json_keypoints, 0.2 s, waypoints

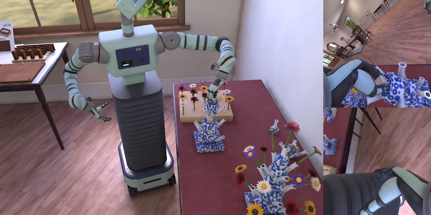R 125 -201 817, -33 92 -23, 54 -2 -84, 81, tips 13 -10 103, 18 89 104, 3 90 105. L 467 327 1004, 0 0 -100, -57 82 0, 18, tips 13 -23 104, 20 -54 105, 7 -54 105. Base. Camera 1444 -171 1781, -78 18 -60, 27 96 -6
{"right": {"points": [164.5, -311.4, 845.0, 97.8, -200.6, 859.5, 152.6, -202.3, 775.1], "thumb": [12.6, -10.3, 103.3], "index": [17.8, 89.0, 104.3], "middle": [3.4, 89.6, 105.3]}, "left": {"points": [466.9, 326.7, 1124.2, 455.8, 342.7, 1004.3, 477.5, 311.4, 1004.2], "thumb": [12.9, -23.1, 104.3], "index": [20.0, -53.7, 104.9], "middle": [6.5, -53.8, 105.2]}, "base": [0.0, 0.0, 0.000]}

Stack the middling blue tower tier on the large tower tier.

{"right": {"points": [164.5, -311.6, 844.1, 97.6, -201.0, 859.6, 152.3, -201.9, 775.2]}, "left": {"points": [468.4, 318.8, 1107.2, 462.5, 329.0, 987.2, 475.3, 308.9, 987.2], "thumb": [15.9, -51.9, 92.3], "index": [18.0, -40.9, 100.3], "middle": [4.3, -39.0, 98.2]}, "base": [0.1, 0.0, 0.000]}
